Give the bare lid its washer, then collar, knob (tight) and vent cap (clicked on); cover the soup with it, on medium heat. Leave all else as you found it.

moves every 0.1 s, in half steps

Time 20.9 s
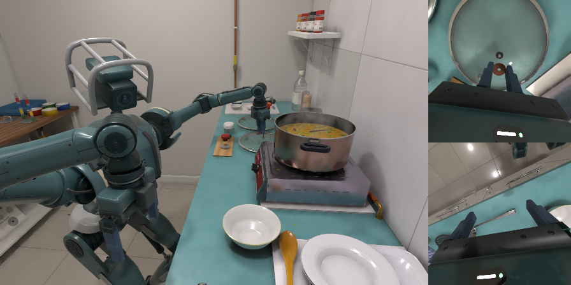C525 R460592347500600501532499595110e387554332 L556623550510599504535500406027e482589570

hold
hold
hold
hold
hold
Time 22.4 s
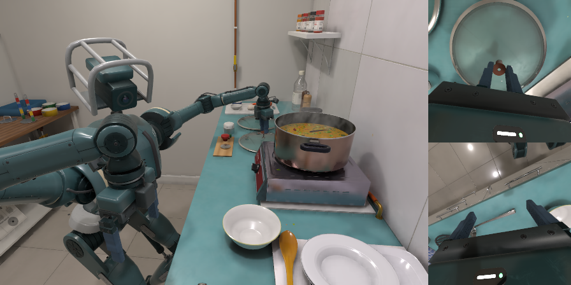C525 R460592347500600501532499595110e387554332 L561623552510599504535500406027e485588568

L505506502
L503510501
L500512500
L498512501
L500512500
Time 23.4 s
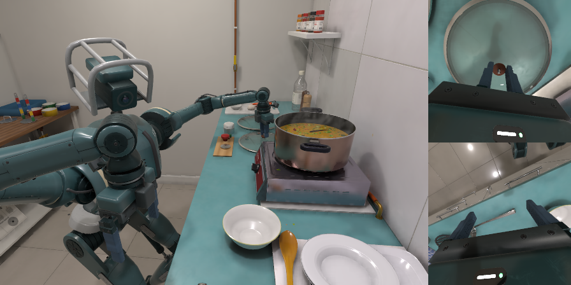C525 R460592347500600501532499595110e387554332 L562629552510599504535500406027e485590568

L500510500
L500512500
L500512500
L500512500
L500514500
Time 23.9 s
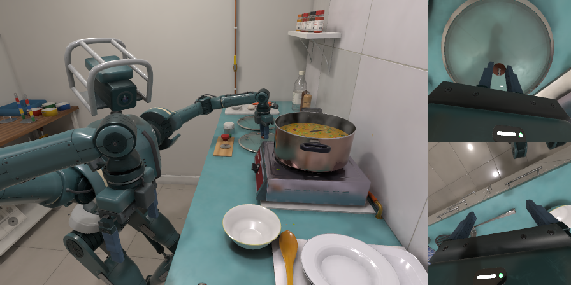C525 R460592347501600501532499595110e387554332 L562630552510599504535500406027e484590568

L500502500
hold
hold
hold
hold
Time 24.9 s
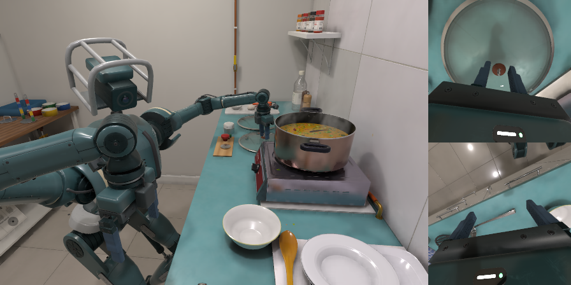C525 R460592347500600501532499595110e387554332 L562631552510599504535500406039e485590568

L497492499
L490470497
L476458495500500500507
L445468486501496497500
L416486478502494495510
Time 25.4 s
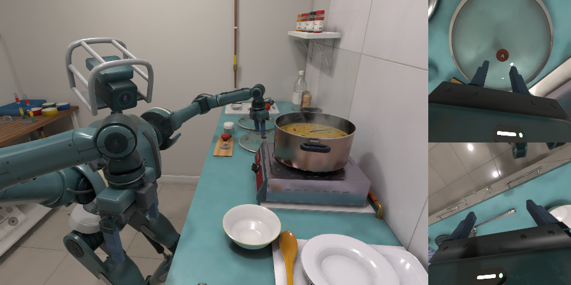C525 R460592347500600501532499595110e387554332 L553624550511599505536500407050e481590571

L401498475502494495500
L399504474502494495506
L401506473502494495500
L401506473500494496506
L401508473501494497500
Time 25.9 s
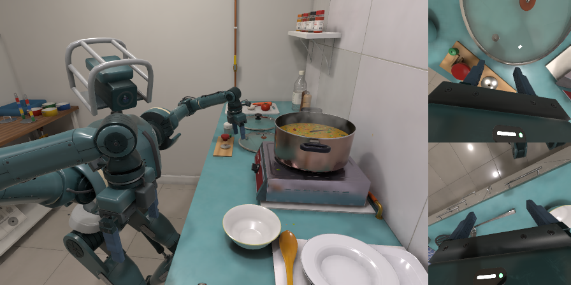C525 R460592347500600501532499595110e387554332 L526625543517598507541500409063e461595580

L406510476503496497503e434524514
L423520480501496497500e444526510
L446526485
L473526492500498500500
L492522497500500500500
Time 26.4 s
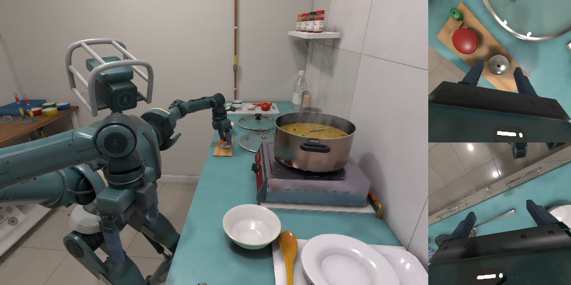C525 R460592347500600501532499595110e387554332 L511630539519598509544500410066e447600582

hold
hold
hold
L500502500
L503506501
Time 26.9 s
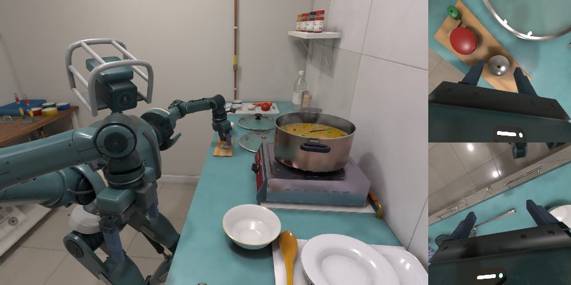C525 R460592347500600501532499595110e387554332 L511632539519598509543500410066e447600582

L505510502
L505510502
L503510501
L500512500
L500512500
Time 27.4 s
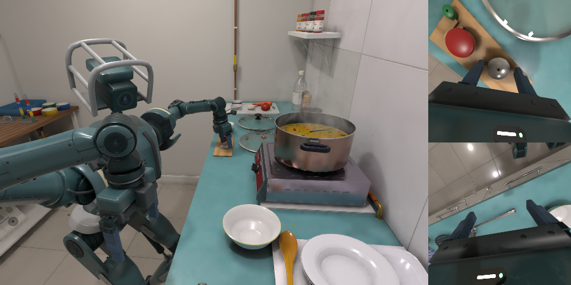C525 R460592347500600501532499595110e387554332 L512635540519598509543500410066e446599582

L500510500
L500510500
L500512500
L500512500
L500512500
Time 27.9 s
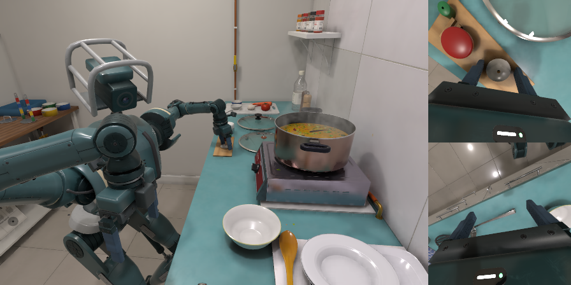C525 R460592346501600501532499595110e387554332 L512637540519598509543500410066e445599582

L500500500
hold
hold
hold
hold
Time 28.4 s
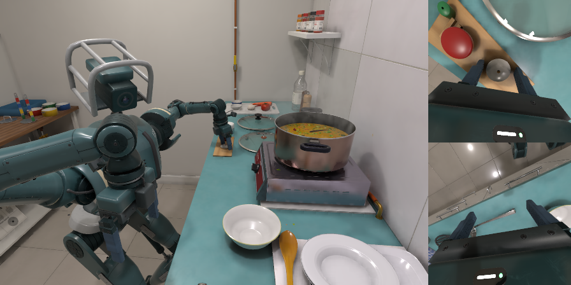C525 R460592347500600501532499595110e387555332 L512637540519598509543500410066e446599582

hold
L500500500500500500460
L500500500500500500460
L500500500500500500460
L500500500500500500460
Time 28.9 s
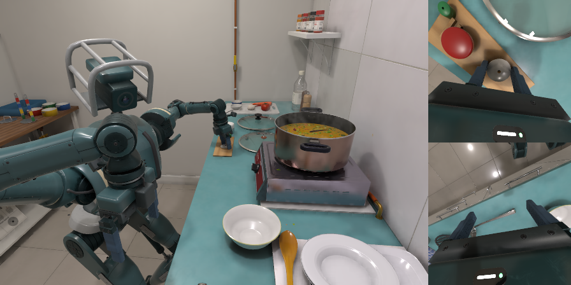C525 R460592347500600501532499595110e387554332 L512637540519598509543500410050e446599582

L500500500500500500490
L500500500500500500490
L500500500500500500490
hold
hold
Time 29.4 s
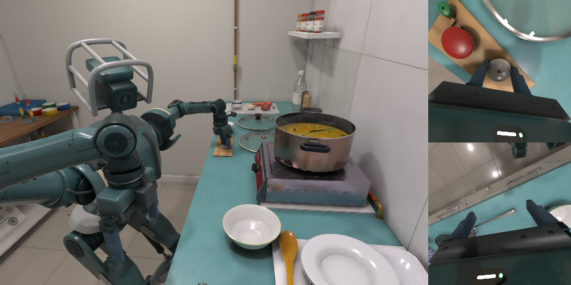C525 R460592347500600501532499595110e387554332 L512637540519598509543500410050e446599582

hold
hold
L502474499
L507448501
L536442509500502500500
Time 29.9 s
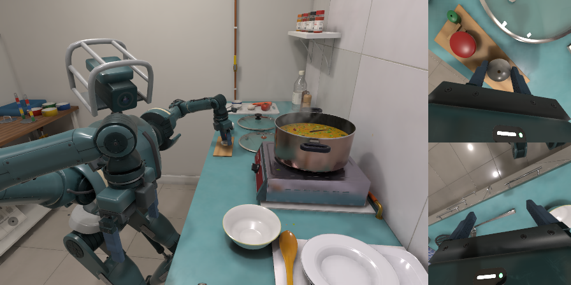C525 R460592347500600501532499595110e387554332 L513629540519598509543500410050e448599582

L568450518500504500500
L590466524500504500500
L599480525500504500500
L601488526502506499500
L601490526501506497500
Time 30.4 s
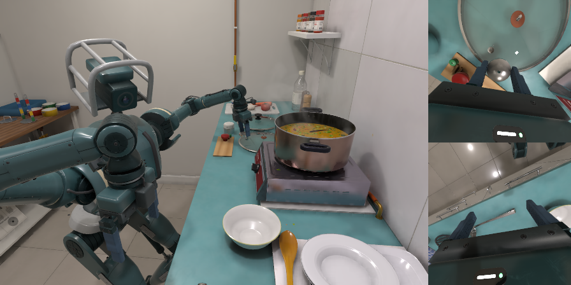C525 R460592347500600501532499595110e387554332 L538622546518598508539500408050e465594578

L602490528501506497500
L599492527501506497500
L587496523
L570500519501504497500
L541508511e524490484
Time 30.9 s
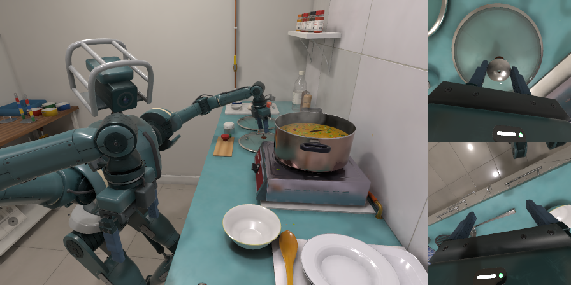C525 R460592347500600501532499595110e387554332 L561621552519598507535500406050e482591570

L517514506
L505510502
L501506502
hold
hold
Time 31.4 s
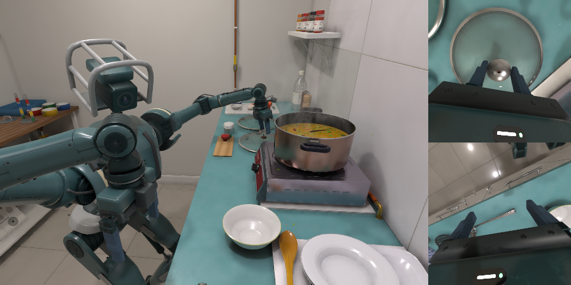C525 R460592347500600501532499595110e387555332 L562623552520598508535500406050e482591570

hold
hold
L499504503
L499506503
L500510500
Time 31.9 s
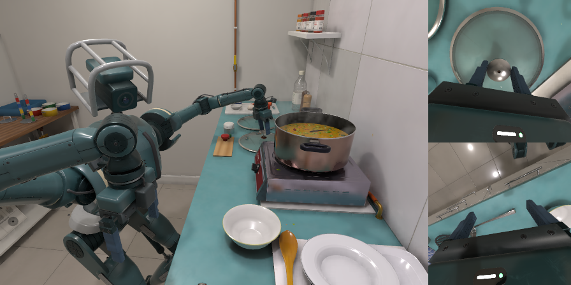C525 R460592347500600501532499595110e387555332 L562624553520598508535500406050e482591570

L502510499
L500512500
L500512500
L500514500
L500512500
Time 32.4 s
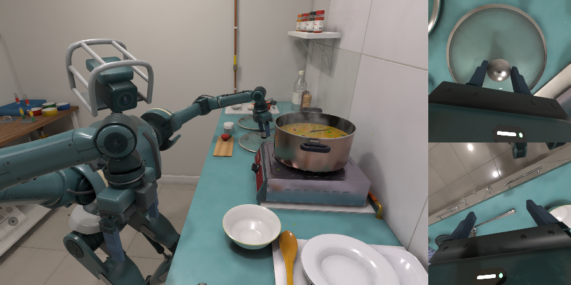C525 R460592347500600501532499595110e387555332 L562627553520598508535500406050e481591570

L500512500
L500510500
L501510502
L501512502
L500512500
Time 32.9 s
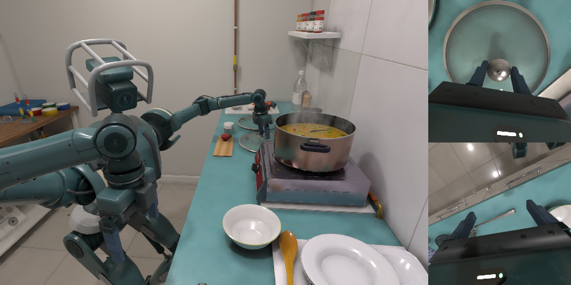C525 R460592347500600501532499595110e387555332 L562630553520598508535500406050e481592571

L500512500
L500514500
L500502500
hold
hold
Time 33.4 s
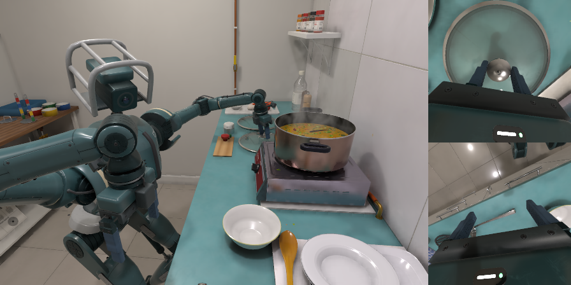C525 R460592347500600501532499595110e387555332 L562630553520598508535500406050e481592571

hold
hold
hold
L500502500498500501512
hold
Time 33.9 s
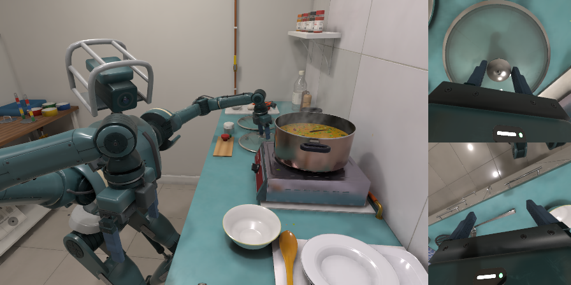C525 R460592347500600501532499595110e387555332 L562630553520598507535500406054e481592571

L500500500
hold
L498492501
L494470500
L477456503502496499500
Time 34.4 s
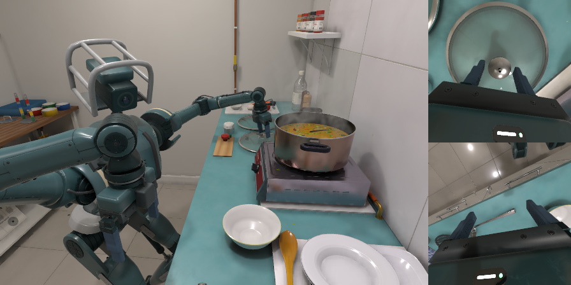C525 R460592347500600501532499595110e387555332 L561626553520598507535500406062e481592571

L445462507505488496500
L415476515507480491500
L403486516506478489500
L398492515507476491500
L398494515505476491500
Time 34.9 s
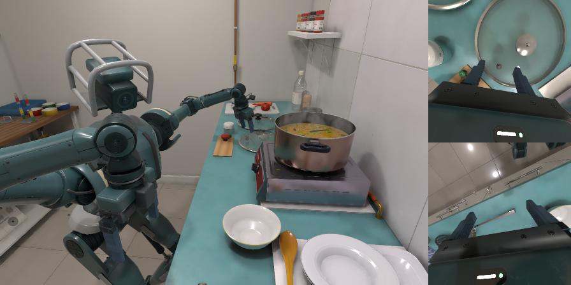C525 R460592347500600501532499595110e387555332 L540621556526595516550501413062e463595579

L398496513505478491497
L399496513505478491500e416528512
L404500513506478493500e417520508
L425512511504482494500e424506503
L447520508503488497500e434494501
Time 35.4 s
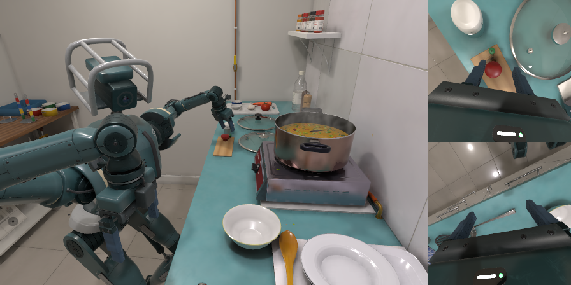C525 R460592347500600501532499595110e387554332 L514622560530592526567500426059e440599582

L474522504e461492499
L494520500e483494500
L500512500500500500500e493494499
hold
hold
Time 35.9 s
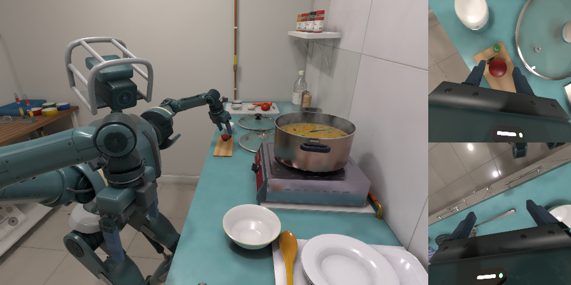C525 R460592347500600501532499595110e387554332 L512625560530592527568500426059e434598582

hold
hold
hold
L500512500
L501524502
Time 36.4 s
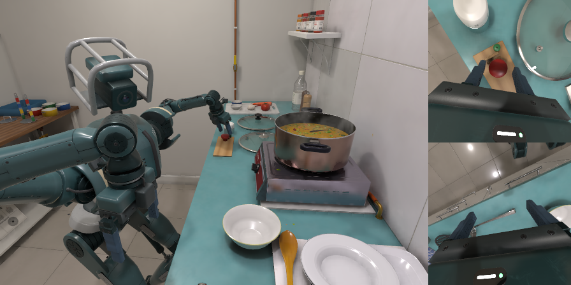C525 R460592347500600501532499595110e387554332 L512627560530592527568500426059e434598582

L501530502
L500532500
L500526500
L500518500502500499500
L500508500
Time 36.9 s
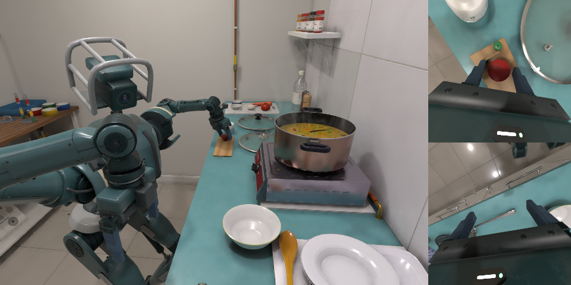C525 R460592347500600501532499595110e387554332 L512633560530591528568500426059e431597582

hold
hold
L500500500500500500460
L500500500500500500460
L500500500500500500460
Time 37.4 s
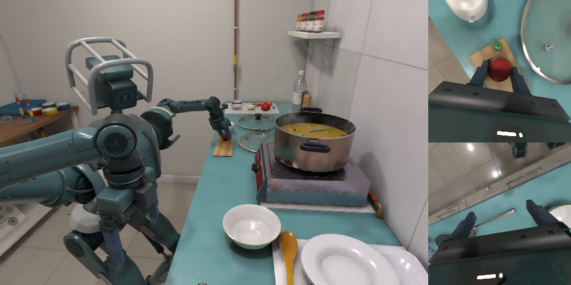C525 R460592347500600501532499595110e387554332 L512633561530591528568500426045e431597582

L500500500500500500460
L500500500500500500490
L500500500500500500490
L500500500500500500490
hold
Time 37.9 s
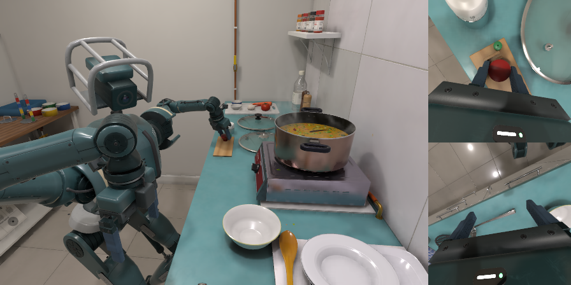C525 R460592347500600501532499595110e387554332 L512633561530591528568500426044e431597582

hold
hold
hold
L500474500
L506448500500502500500e520502503
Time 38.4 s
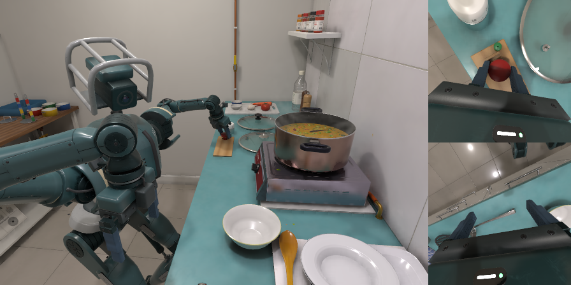C525 R460592347500600501532499595110e387554332 L512629561530591528567500426044e432597582

L535442495500508500500e553498502
L567450490500516500500e579492503
L590468487500520500500e588486499
L599482484500522500500
L604486484499522498500
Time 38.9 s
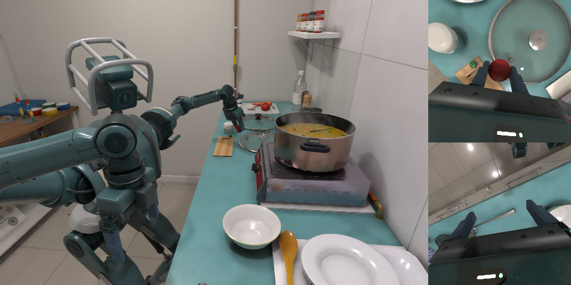C525 R460592347500600501532499595110e387554332 L530620558533592523556500417044e451595582

L602488485499524498500
L602488485499524498500
L598490486499522498500
L587494486501520497500
L569500489502516499500
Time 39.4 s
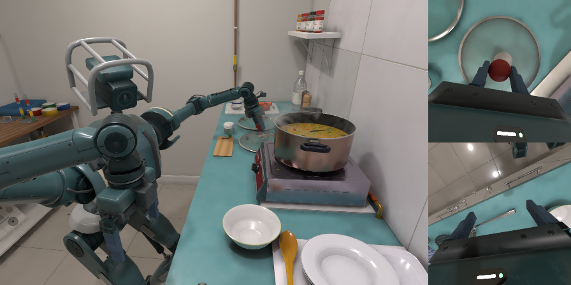C525 R460592347500600501532499595110e387554332 L558617553537592515537500407044e472592576

L541508494
L517514500499504498500
L503510501
L498504501500500500500
hold
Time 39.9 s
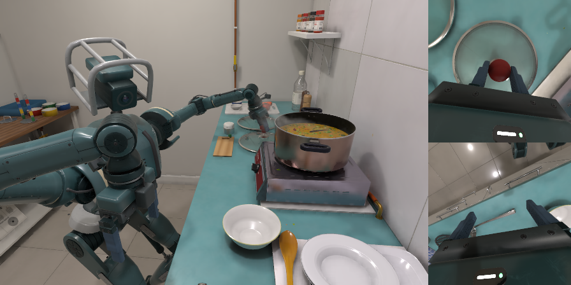C525 R460592347500600501532499595110e387554332 L562619553538592514534500406044e475592574

hold
hold
L500500500
L502504499
L501506497
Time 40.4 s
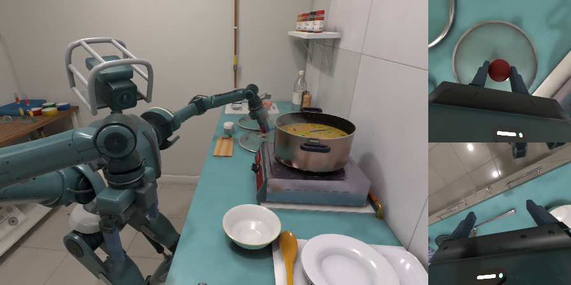C525 R460592347500600501532499595110e387554332 L562620553538592514534500406044e475592574

L499510498
L500510500
L501512502
L500512500
L500510500
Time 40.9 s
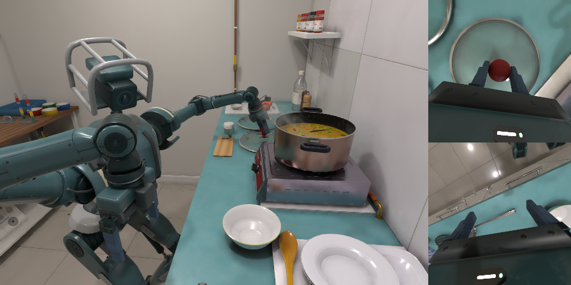C525 R460592347500600501532499595110e387554332 L562623552538592514534500406044e475593574

L500512500
L500516500
L500502500
hold
hold
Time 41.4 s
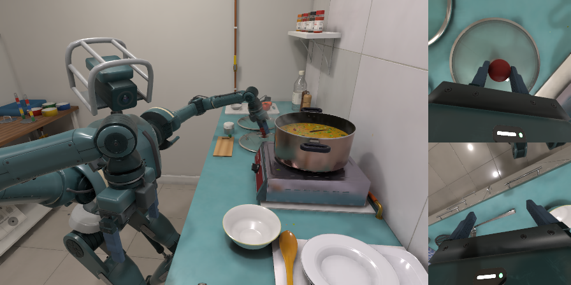C525 R460592347500600501532499595110e387554332 L562623552538591514534500406044e475593574

hold
hold
hold
L500502500500500500515
hold
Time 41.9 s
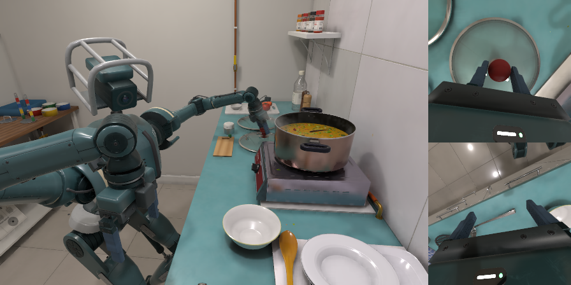C525 R460592347500600501532499595110e387554332 L562623552538591514534500406052e475593574

hold
hold
L498498501496492500500
L498498501482458499500
L500500500468426496500
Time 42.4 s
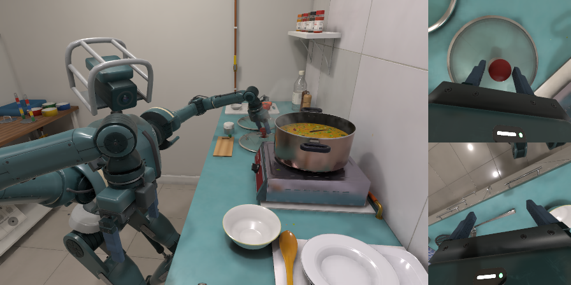C525 R460592347500600501532499595110e387554332 L562623553537592514547494412059e475593574

L501502497465414495500
L499500498465410495500
L499498498465408495500
L498500501466410496500
L498502501469410498500
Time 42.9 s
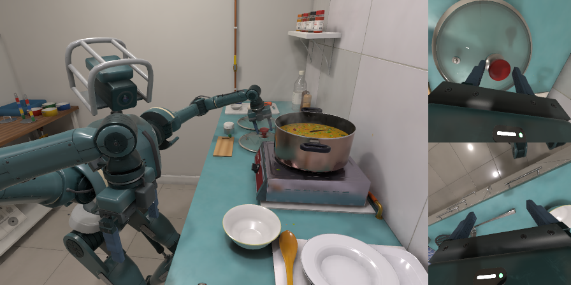C525 R460592347500600501532499595110e387554332 L561623552530595511595471489059e478593573

L500500500469406498500
L500500500471406497500
L500500500473408498500
L499500498474406500500e510496492
L499500498474406500500
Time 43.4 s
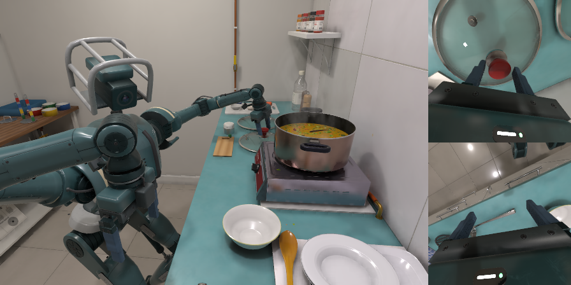C525 R460592347500600501532499595110e387554332 L561623552523597509565478572059e481593571

L498500501476406499500
L498502501478406500500
L500500500478406500500
L500500500479404502500
Re501500502 L500500500481404501500e510494494
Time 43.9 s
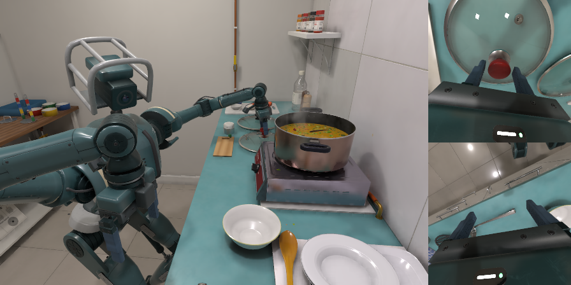C525 R460592347500600501532499595110e387554332 L561623552516599506483497599059e484593569

L499500498484404502500
L497500499484404502500
L500502500486404503500
L500500500486402503500
L500500500488404503500
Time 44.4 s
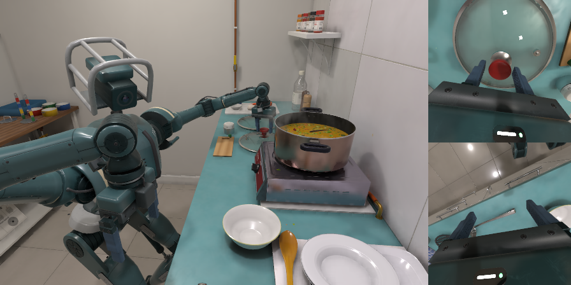C525 R460592347500600501532499595110e387554332 L561623552509599504412507547059e486593567

L498500501489404505500
L498500501491404506500e510496492
L499500498491402506500
L499500498493402505500
L500500500494404507500
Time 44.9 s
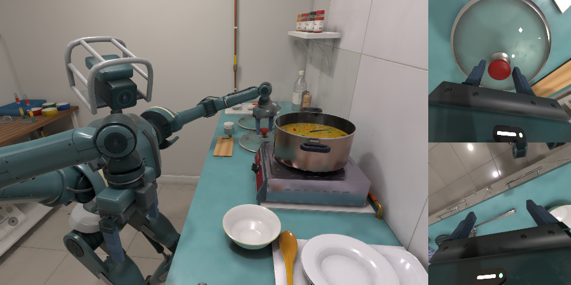C525 R460592347500600501532499595110e387554332 L561623552502600501409503459059e489593565

L500500500497404508500
Re501500502 L500500500498402505500e505496496
L500500500501412502460
L500498500500448500460
L500500500500482500460
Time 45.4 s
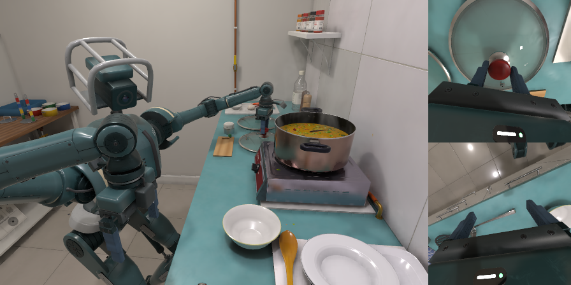C525 R460592347500600501532499595110e387554332 L561623552500600500455499411045e491592564

L500500500500498500460
L500500500500500500490
L500500500500500500490
L500502500500512500490
L500502500500552500500
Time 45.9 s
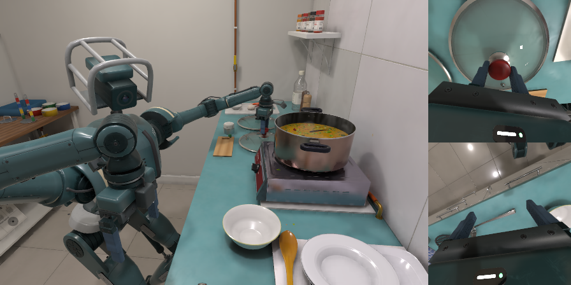C525 R460592347500600501532499595110e387554332 L561623552499600500448499414044e491592564

L500502500499590498500
L500504500499606498500
L500504500499610498500
L500504500499610498500
L500504500499610498500e496496502
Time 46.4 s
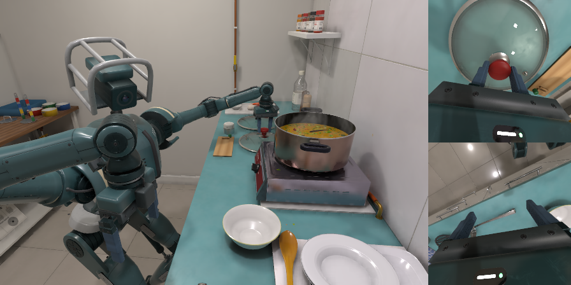C525 R460592347500600501532499595110e387554332 L561623552499600500400499496044e491593563

L500504500499612498500
L500504500499612498500
L500504500499610498500
L500504500498610496500
L500504500497610497500e493496505
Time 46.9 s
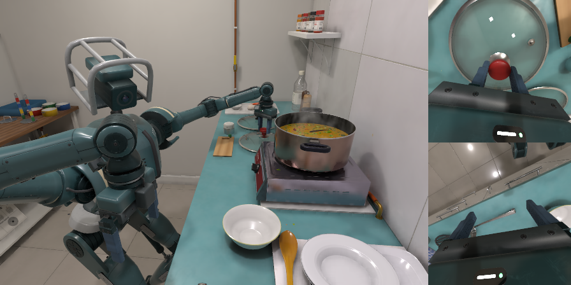C525 R460592347500600501532499595110e387554332 L560623552499600501446498584044e491592564

L502504499497610499500
L502504499497610499500
L502504499496612500500
L502504499496610500500
L502504499496610500500
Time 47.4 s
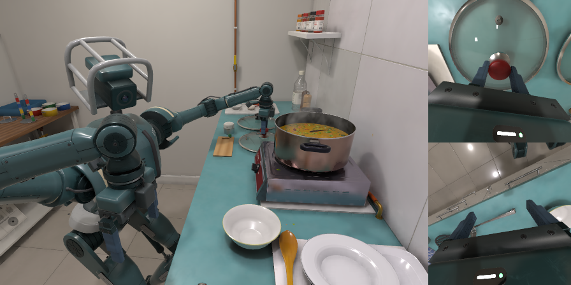C525 R460592347500600501532499595110e387554332 L560623552500600502535498594044e490592564

L502504499496612500500e496496502
L502504499496610502500
L499504498496610502500
L499504498496612502500
L499504498499612503500
